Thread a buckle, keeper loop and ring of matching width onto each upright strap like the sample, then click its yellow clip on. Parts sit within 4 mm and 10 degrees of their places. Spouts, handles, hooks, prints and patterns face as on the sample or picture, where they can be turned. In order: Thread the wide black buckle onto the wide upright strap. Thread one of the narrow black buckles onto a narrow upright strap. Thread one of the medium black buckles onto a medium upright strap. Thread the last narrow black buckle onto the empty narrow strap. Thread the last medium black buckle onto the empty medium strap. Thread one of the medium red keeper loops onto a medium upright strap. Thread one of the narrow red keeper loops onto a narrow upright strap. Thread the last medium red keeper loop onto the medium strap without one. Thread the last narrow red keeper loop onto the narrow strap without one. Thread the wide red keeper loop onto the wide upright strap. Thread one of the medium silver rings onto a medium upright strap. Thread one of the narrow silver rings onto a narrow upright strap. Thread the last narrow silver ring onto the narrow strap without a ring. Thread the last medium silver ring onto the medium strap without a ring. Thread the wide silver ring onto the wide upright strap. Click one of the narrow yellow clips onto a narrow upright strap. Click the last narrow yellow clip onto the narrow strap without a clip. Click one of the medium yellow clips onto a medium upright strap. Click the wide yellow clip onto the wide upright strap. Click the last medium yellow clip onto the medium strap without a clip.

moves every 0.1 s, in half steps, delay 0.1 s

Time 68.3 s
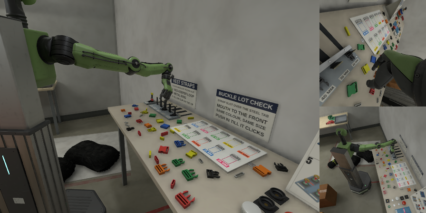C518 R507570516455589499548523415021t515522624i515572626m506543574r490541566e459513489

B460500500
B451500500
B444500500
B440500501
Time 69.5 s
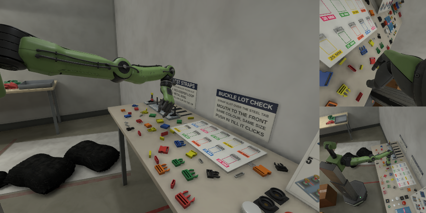C518 R505570448455589499548523415021t515522624i515572626m506543574r490541566e457513422

B489500500
B500500496
B510500487
B517500474
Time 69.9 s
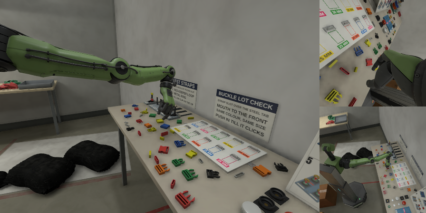C518 R505570441455589499548524415021t515522624i515572626m506543574r490541566e457513416

B524499463
R501500497 B531499452
B537498444
R501502502 B541498437
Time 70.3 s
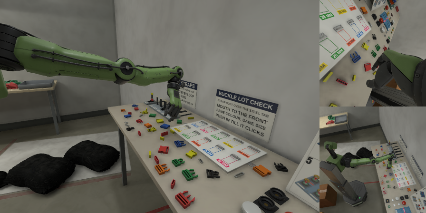C518 R514570434455589504539523411021t515522624i515572626m506543574r490541566e465513414

R502500499 B545497431
B548497426
R501500497 B550496424
B550496425
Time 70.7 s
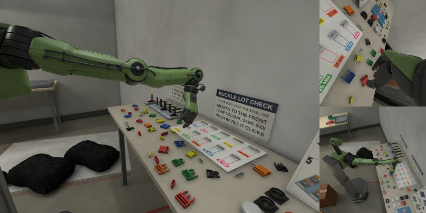C518 R531570417457589513519523405021t515522624i515572626m506543574r490541566e478513408

B549496427
B547497431
B543497436
B538497441
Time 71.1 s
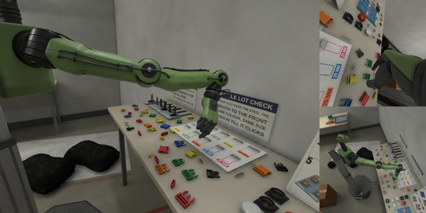C518 R545570395461589523497523403021t515522624i515572626m506543574r490541566e491512398

B533498449
R497500499 B527498461
B520499471
R499498503 B512499483
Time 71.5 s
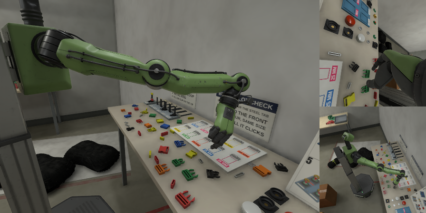C518 R552570378465589529481523405021t515522624i515572626m506543574r490541566e499512390

R497498504 B505499493
hold
hold
R500498500
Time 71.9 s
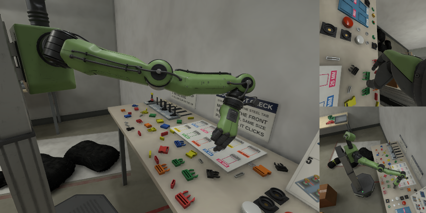C518 R553570376466589530478523405021t515522624i515572626m506543574r490541566e501513389

hold
hold
hold
hold
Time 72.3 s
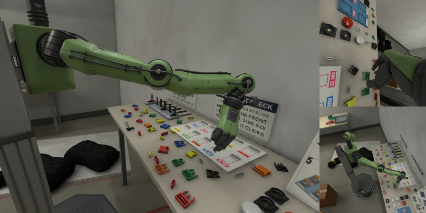C518 R553570375466589530478523405021t515522624i515572626m506543574r490541566e500513388

R500514500497500499500t500493500i500506500 B500500500
R500528500492498497500
R500536500483498493500
R500540500477496489500t500498500
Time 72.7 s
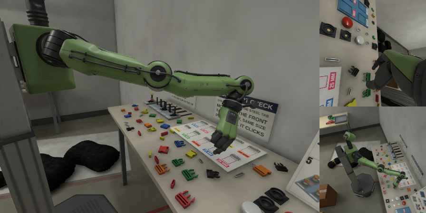C518 R553573375467590527479521405028t515517624i515577626m506543574r490541566e500515389

R499542498472496485500
R496542497472496481500
R496550500479496481500
R496558500487498484500
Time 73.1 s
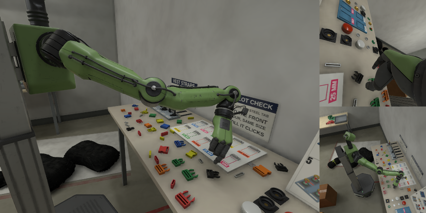C518 R553582374477597508483504402031t515515624i515578626m506543574r490541566e494529387

R498550501495500489500
R500538500
R500520500501500497500
hold
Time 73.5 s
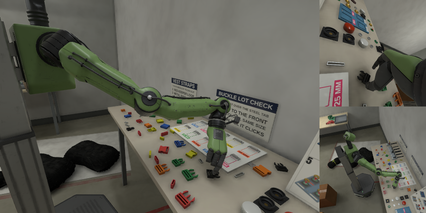C518 R553593374485599502484499401031t515515624i515578626m506543574r490541566e491536386

hold
hold
hold
R501508502499498498500
R499518503
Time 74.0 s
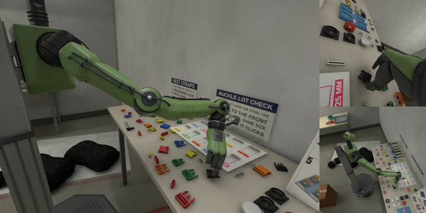C518 R553594374486599502484500401031t515515624i515578626m506543574r490541566e491536387

R499522503500500496500
R501522502500500496500
R498520501
R498516501501500497500
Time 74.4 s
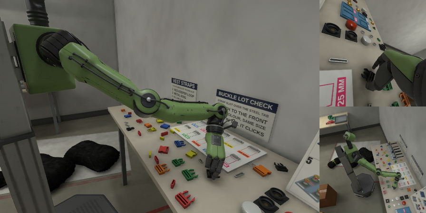C518 R553599374489599502485500401031t515515624i515578626m506543574r490541566e490538387

R500510500
R500502500499500498500
hold
hold
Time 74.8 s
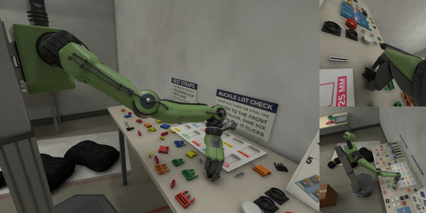C518 R553601374490600501485500401031t515515624i515578626m506543574r490541566e489539387

Rt500505500i500495500
Rt500506500i500494500
hold
Rt500504500i500494500
Rt500504500i500494500
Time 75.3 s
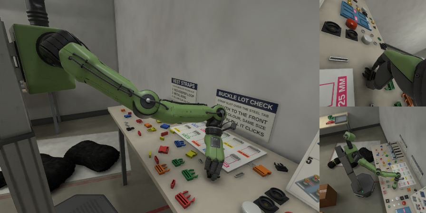C518 R553601374490600501485500401024t515520624i515574626m506543574r490541566e489539387

Ri500494500
Rt500504500i500493500
Rt500507499i501491498m500500499
Rt501516496i502483495m500500497r500500497
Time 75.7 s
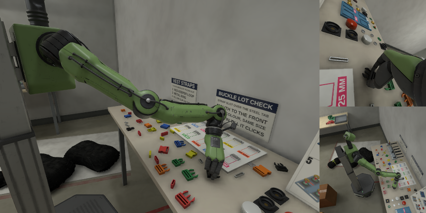C518 R553600374490600501485500401019t515522625i515569626m506543574r490541566e489539387

Rt502523493i504477492
Rt502523493m500500497r500500497
Rt502525493i504477492m500500497r500500497
Rt502524493m500500497
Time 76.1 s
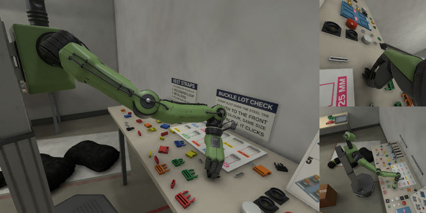C518 R553601374490600501485500401017t515523624i516568626m507543571r490541562e489539387

Rm500500497r500500497
hold
Rm500500497r500501497
R500494500e500492500
R500482500m500500497r500501498e500480500
